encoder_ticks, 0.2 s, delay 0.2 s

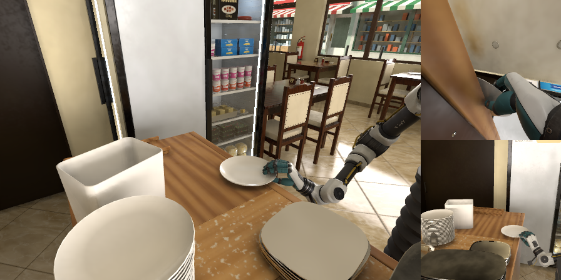R joints -27 31 103 68 67 -56, 345 -500 3, 72 -69 -7, 14 5 99, 5, tips 14 38 125, 21 59 126, 4 57 126, -13 57 123, -28 63 109. Torso joints 333. Camera 917 -7 483, -50 -76 -42, -83 55 -1
1745,2396,3214,2823,2809,1413,5,14,38,125,21,59,126,4,57,126,-13,57,123,-28,63,109,333

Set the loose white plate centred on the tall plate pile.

1728,2422,3249,2851,2819,1386,0,19,70,108,20,42,118,5,47,122,-12,51,120,-28,61,109,333
